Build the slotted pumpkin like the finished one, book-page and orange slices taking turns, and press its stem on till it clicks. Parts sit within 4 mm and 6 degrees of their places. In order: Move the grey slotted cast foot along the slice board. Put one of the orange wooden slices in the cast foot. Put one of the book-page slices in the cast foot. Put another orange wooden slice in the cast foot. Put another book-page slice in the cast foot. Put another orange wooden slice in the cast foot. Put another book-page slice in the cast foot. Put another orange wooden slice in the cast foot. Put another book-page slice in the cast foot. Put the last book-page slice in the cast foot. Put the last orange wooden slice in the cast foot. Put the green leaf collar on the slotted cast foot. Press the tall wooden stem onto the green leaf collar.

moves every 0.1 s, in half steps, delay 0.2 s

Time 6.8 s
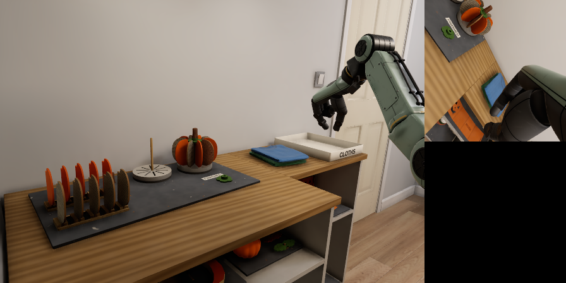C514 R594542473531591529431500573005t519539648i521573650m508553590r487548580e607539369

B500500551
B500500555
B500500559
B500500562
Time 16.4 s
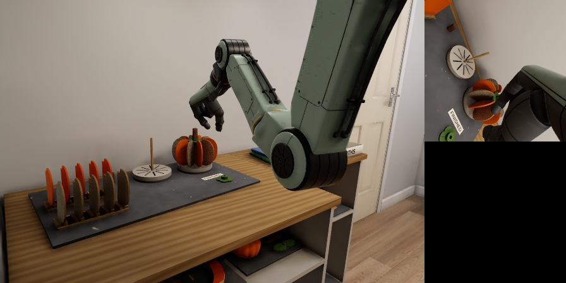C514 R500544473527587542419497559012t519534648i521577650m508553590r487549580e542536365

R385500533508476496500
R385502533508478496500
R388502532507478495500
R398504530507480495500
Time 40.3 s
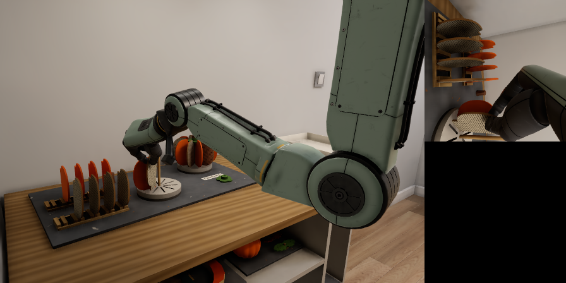C514 R460562441505574567403487522000t520547649i522566650m508553580r487550572e551539343

R501508506
R500510503501502498500
R502512501
R500514500
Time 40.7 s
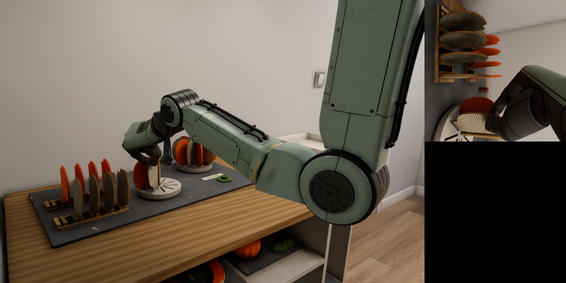C514 R460564443509573567403490523000t520547649i522566650m508553580r487550572e549539345

R500516500
R500516500
R500510500
hold
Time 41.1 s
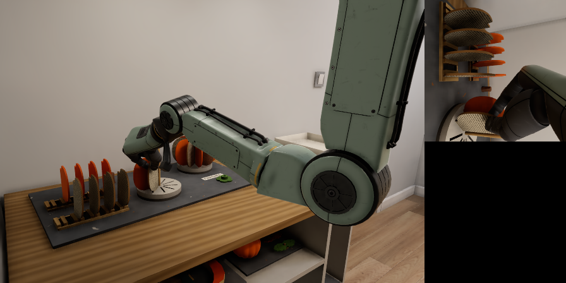C514 R460567443509573567403490524000t520547649i522566650m508553580r487550572e549539345

hold
Rt500503499i500496499r500501499
Rt500501500i500499500r500500499
Rt500499500i500501500r500499500
Rr500499501
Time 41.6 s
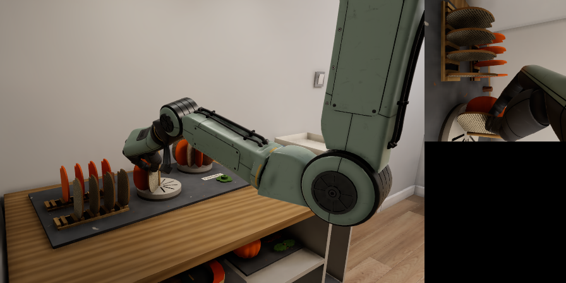C514 R460568443509573567403490523000t520547649i522567651m508553580r487550571e549539345

Rt500499500i500501500
Rt500499500i500501500
Rt501497500i500503500
Rt500494500i499505500m500500502r500500502
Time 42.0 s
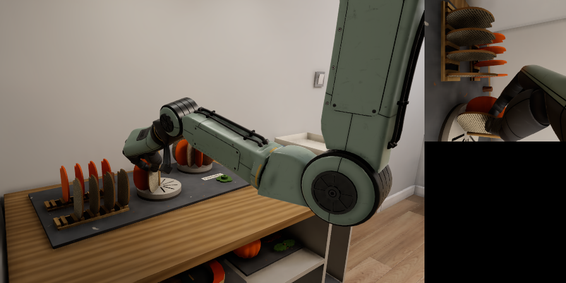C514 R460568443509573567403490523000t519546649i522568651m508553580r487549572e549539345

Ri499504500m500501504r500499505
Rm500501504r500499506
Rm500500503
Rm500500503r500500503
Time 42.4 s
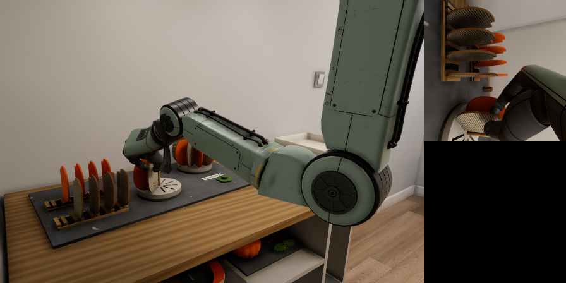C514 R460568443509573567403490523004t520541649i521572650m508554583r487548576e549539345

R500498497
R497480482m500500502
R491462467498498499500m500500502
R479454457496490499500
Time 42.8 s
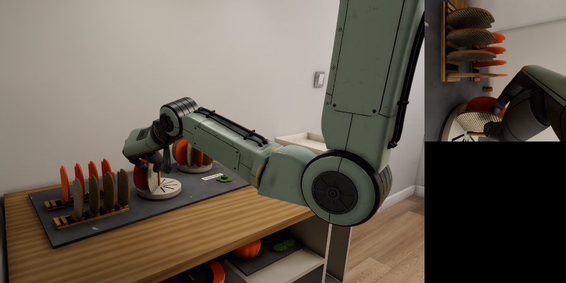C514 R460568442509573567403490524004t520540649i521573650m508554586r487548579e549539345

R463458454494482501500m500499502
R444468462490470502500
R429480467486458501500
R421490474489454501500m500499501
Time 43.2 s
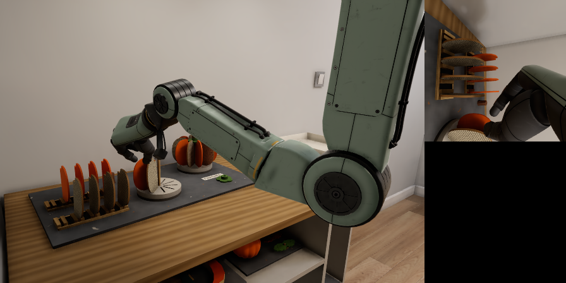C514 R451558432499576565401491510004t520540649i521573650m508553589r487548580e548539346

R417496476492452504500
R416500480495450506500
R417504484496450507500
R421510489499452507500
